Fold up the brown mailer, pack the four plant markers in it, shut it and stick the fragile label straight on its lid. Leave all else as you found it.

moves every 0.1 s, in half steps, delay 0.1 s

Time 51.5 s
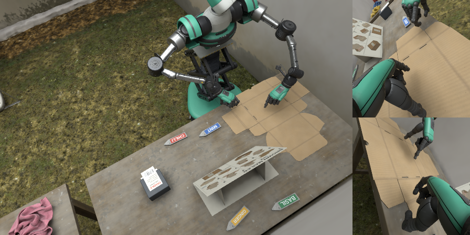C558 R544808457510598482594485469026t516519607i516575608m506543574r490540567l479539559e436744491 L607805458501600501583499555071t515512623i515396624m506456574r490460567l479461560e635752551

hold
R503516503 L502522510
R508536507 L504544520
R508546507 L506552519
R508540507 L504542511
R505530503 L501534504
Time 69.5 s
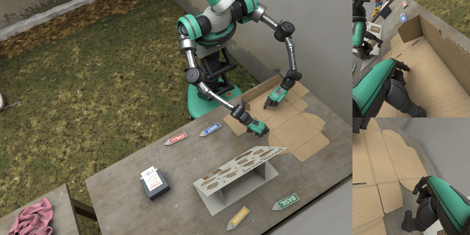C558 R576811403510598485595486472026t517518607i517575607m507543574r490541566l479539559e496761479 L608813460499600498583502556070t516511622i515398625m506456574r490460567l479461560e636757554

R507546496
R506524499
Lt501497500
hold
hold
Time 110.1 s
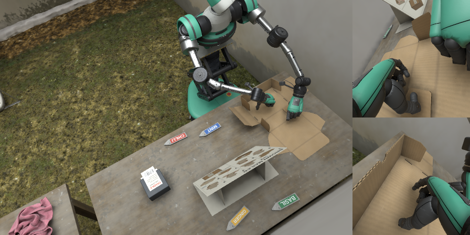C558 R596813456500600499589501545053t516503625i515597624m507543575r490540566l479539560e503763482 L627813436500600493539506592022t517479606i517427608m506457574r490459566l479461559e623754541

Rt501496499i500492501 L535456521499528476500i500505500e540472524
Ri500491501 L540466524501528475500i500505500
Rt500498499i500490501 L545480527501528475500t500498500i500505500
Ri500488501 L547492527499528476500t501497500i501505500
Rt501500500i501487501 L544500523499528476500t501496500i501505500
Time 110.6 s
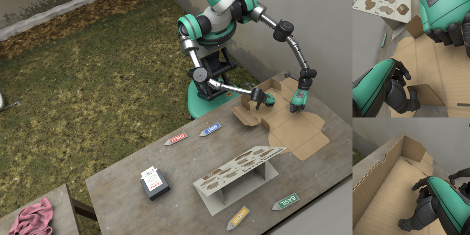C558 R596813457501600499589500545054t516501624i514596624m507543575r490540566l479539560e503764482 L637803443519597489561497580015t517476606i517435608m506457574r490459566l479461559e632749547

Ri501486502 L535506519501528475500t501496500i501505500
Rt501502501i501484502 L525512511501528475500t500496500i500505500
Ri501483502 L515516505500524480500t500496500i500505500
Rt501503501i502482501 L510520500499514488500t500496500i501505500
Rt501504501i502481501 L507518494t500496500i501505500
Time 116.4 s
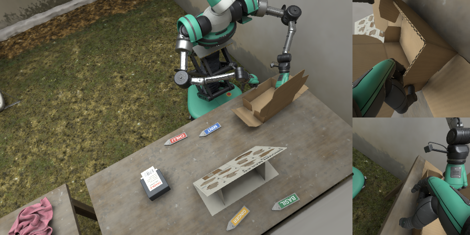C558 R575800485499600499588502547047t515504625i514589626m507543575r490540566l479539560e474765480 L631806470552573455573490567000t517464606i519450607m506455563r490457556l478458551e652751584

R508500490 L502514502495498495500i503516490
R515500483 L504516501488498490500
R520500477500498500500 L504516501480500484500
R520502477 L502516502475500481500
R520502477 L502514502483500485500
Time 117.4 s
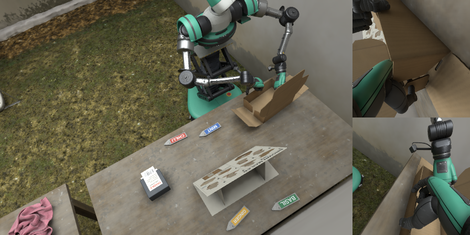C558 R582800476499600500587501549047t515504625i515589626m507543575r490540566l479539560e484764479 L631806470559558444572493569000t517464606i520450607m506455563r490457556l478458551e651757588

R513502485
hold
Ri500501499
hold
hold
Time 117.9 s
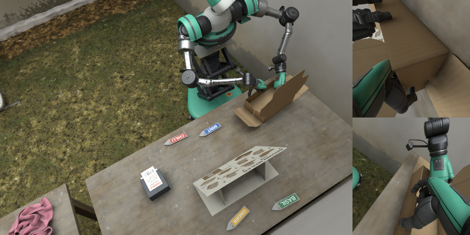C558 R584800474499600500587501549047t515504625i516589625m507543575r490540566l479539560e485764479 L631806470559558444572493569000t517464606i520450607m506455563r490457556l478458551e651757588

R502500498500500500500 L502514502490498492500
L502514502481498486500
Ri499501500 L502512502476500483500t504479484i503516490
L502512502478500484500
L502512500483500487500
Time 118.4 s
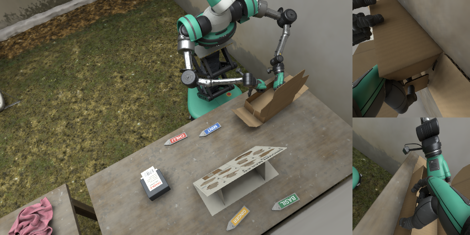C558 R584800474499600499587501549047t515504625i515590625m507543575r490540566l479539560e485764479 L632806469564543437572496570000t517463606i520449607m506455563r490457556l478458551e649763592

L502512500487498488500
R500502500 L504514499490498490500
L502516502490500490500
Lt503481487i504518485
hold
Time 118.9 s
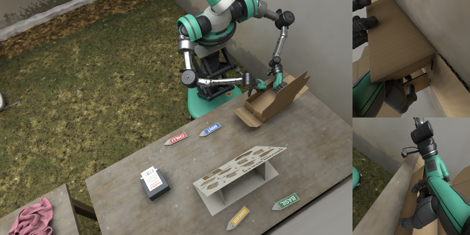C558 R584800474499600499587501549047t515504625i515590625m507543575r490540566l479539560e485764479 L632805469566537434571497570000t517463606i519449608m506455563r490457556l478458551e648766593

Ri500500501
hold
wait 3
R503498497
hold
hold
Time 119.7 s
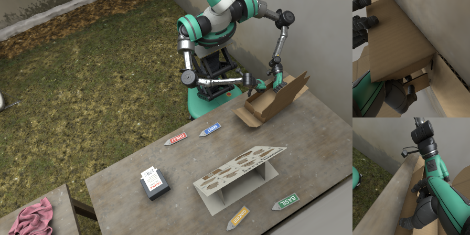C558 R584800474499600499587501549047t515504625i515590626m507543575r490540566l479539560e485764479 L632805469566537435571497570000t517463606i519449608m506455563r490457556l478458551e648766593

hold
R480480502t500503500i500498500
R457460499
R438446470e447474489
R436450438502502500500t500503500i500498500e451470490
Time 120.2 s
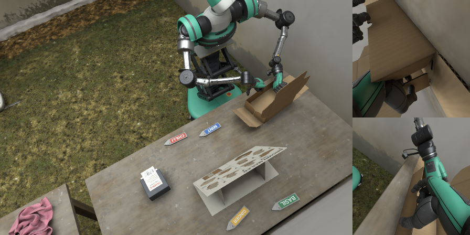C558 R578795474499600499587501549044t515507625i515588626m507543575r490540566l479539560e479761478 L632805469566537435571497570000t517463606i519449608m506455563r490457556l478458551e648766593

R440470409502504498500
R444490393503504497500t500503500i500498500
R444504389505504495500i500498500
R442504390506506491500i500498500
R436504393509508484500i500498500
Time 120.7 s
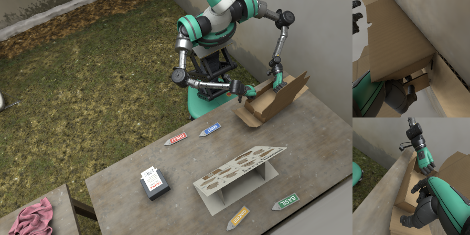C558 R562790450503600502589497546040t515510625i515586626m507543575r490540566l479539560e471758478 L632805469566537435571497570000t517463606i519449608m506455563r490457556l478458551e648766593

R430504394512508479500i500499500
R425510399511508475500t501511499i501490499m500500498r500501498l500500498
R421518407513506473500t500500499i500498500m499500500r500501500l501500500e498498500
R418534415513506473500t501509499i501491499m500500499r500500499l501500499e510498498
R428544430513506473500t500495500i500504500m500500501r500500501l500500501
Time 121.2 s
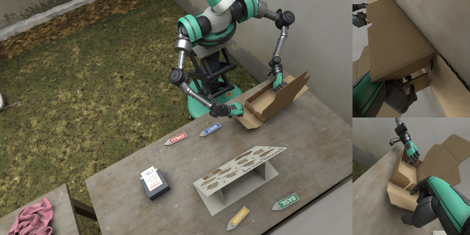C558 R543792426525596511588473539032t515515624i515580626m506543574r490540565l479539559e470758478 L632805469566537435571497570000t517463606i519449608m506455563r490457556l478458551e648766593

R473552471511504477500
R518548508507502484500
R528534518503500493500
R514514509
R504502501
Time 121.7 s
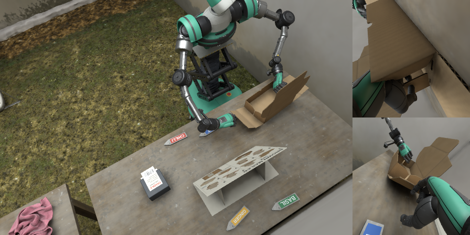C558 R540802422539590516584457535037t516511624i515582625m506543574r490540566l478539560e474762479 L632805469566537435571497570000t517463606i519449608m506455563r490457556l478458551e648766593

hold
R504498501t500504500i500497500
R519488504500498500500t500505500i500496500
R532476507502496498500t500514499i501488499m500500498r500500498l501500498
R545464517504494491500t500501500i500498500m500501500r501500500l501500500
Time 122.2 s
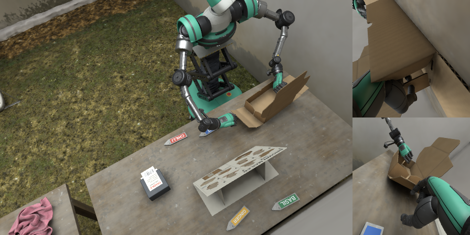C558 R542801423539590516583457535031t515515624i515579625m506543574r490540566l478539560e475762479 L632805469566537435571497570000t517463606i519449608m506455563r490457556l478458551e648766593

R548458524507492486500r500500501
R551458530509490484500i499505500m500500501l500500501
R552460532511490483500i499503500
R554468533512488479500i500503500
R557478535513486477500i500502500
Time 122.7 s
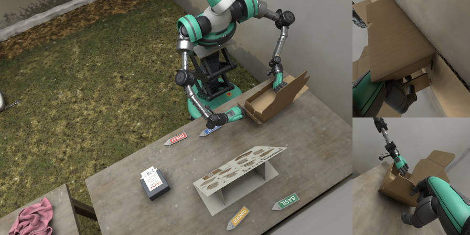C558 R554790430549583526574445538031t515515624i515578625m506544574r490540566l479539560e480763479 L632805469566537435571497570000t517463606i519449608m506455563r490457556l478458551e648766593

R559490535514486479500
R559496535511488483500e544502503
R557500535506492491500e526506505 L503518503493500495500
R550504534500496498500 L501520504
R546512531497500505500
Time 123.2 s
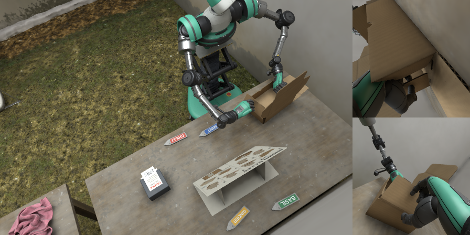C558 R569788439557573537561432540031t515515624i515579625m506544574r490540566l479539560e489765480 L632805469566538435571497570000t517463606i519449608m506455563r490457556l478458551e648766593

R541516528495500507500
R536524525494500511500
R533528520489500517500
R527528513481500527500i500500501
R522528509473500536500
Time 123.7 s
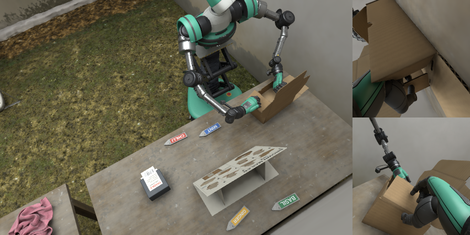C558 R578793445549581533567441544031t515515624i515579625m506544574r490540566l478539560e490767481 L632805469566538435571497570000t517463606i519449608m506455563r490457556l478458551e648766593

R516526507470502543500
R514524507470502543500i500499500
R509514502480502529500
R506508501
hold
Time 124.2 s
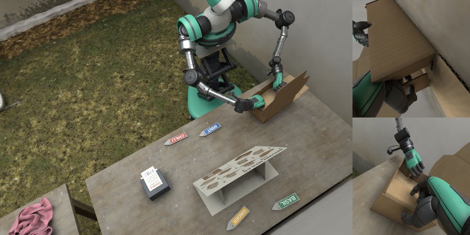C558 R580798446522597514581474552031t515515624i515579626m506544574r490540566l478539560e491762479 L632805469566538435571497570000t517463606i519449608m506455563r490457556l478458551e648766593

hold
hold
R502506500494500509500t500505500i500499499e503488493
R502510498488500519500
R502512498483500526500
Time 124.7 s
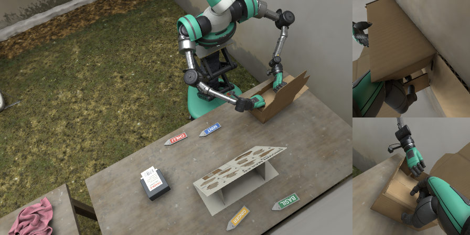C558 R580799446518598511582479553029t515517624i515579625m506544574r490540566l478539560e491760478 L632805469566538435571497570000t517463606i519449608m506455563r490457556l478458551e648766593

R502514500482500528500t499504500i500500501
R502514500480500529500
R502514498480500529500t500503500
R500514498480500531500t500503500
R500512498478498533500t500503500
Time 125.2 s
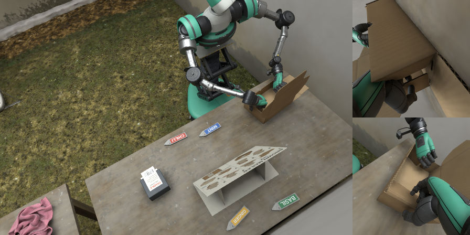C558 R579802445494600495584508554024t515522624i515579626m506544574r490540566l478539560e496755477 L632805469566538435571497570000t517463606i519449608m506455563r490457556l478458551e648766593

R501510496477500534500t500503500
R501508496477500534500t500503500
R499508496477500534500t500503500
R500508498478500533500t500503500e538474506
R500506498480500531500t500503500
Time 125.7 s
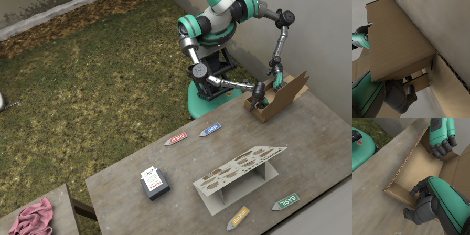C558 R577803445465591477576542550020t515527624i515580626m506544574r490540566l478539560e505750478 L632805469566538435571497570000t517463606i519449608m506455563r490457556l478458551e648766593

R499504496481500527500t500503500
R499506496486500519500t500503500
R499508496491500514500t500503500i500500499
R497508495494500509500
R497508495t499502500
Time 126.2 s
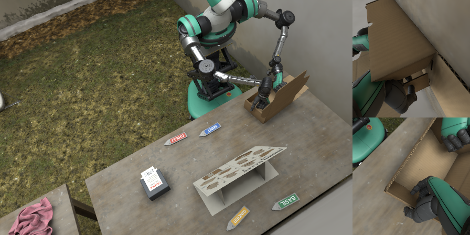C558 R577803444449580467567560544016t515531624i515581625m506544574r490540566l478539560e512747480 L632805469566538435571497570000t517463606i519449608m506455563r490457556l478458551e648766593

Rt499502500
Rt500503500i500499501
hold
Rt501505498i501492500m500500499r500500499l500500499
Rm500500498r500500498l500500498
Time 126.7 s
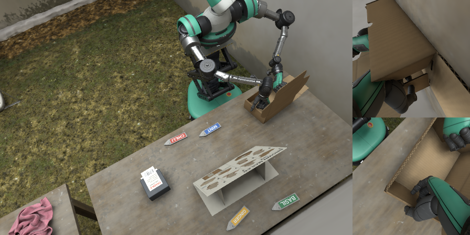C558 R577803444449579466566561543014t515533624i515582625m506544574r490540566l478539560e512747480 L632805469566538435571497570000t517463606i519449608m506455563r490457556l478458551e648766593

R499508496502500500500m500500497r500500497
R499504496511500485500i501492500l501501498
R500498498520500471500
R500496498525500464500t500504499m500500499
R502494498527500462500
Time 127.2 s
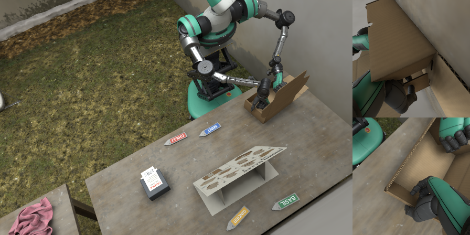C558 R577803444460588473574548548010t515536623i515578625m506544571r490540563l479540557e505750478 L632805469566538435571497570000t517463606i519449608m506455563r490457556l478458551e648766593

R502492500527500462500t500504499i500494499
R504492501525500464500t500506499i500494499m500500499r500501499l500500499
R504496501517500476500t500509498i500494499m500500498r500501498
Rt501512497i501494499m500500498r500501498l500500498
Ri501493499m500500497r500501497
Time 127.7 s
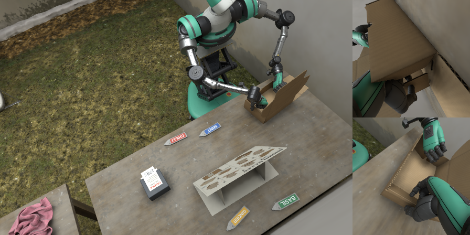C558 R578802445486598490583517554009t515535624i515573625m506544569r490541562l479540556e497755477 L631805469566538435571497570000t517463606i519449608m506455563r490457556l478458551e648766593

Rt502513496m500500497l500501498
Rt501509498i500497500m500500497r500501497l501501498
R504502501500500502500t501511497l500501498
R504504501491500516500t502519493i501491498m500501499
R504508501478500533500t502520492i501489497r500499500
